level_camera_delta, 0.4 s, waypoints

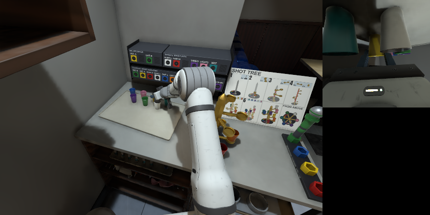R -43 563 821, -50 57 65, -79 0 -61, 42. Base. Head -6 39. Camera 621, 0 63 77, 100 0 0

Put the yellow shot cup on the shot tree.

R504443482500496500496 B500500500
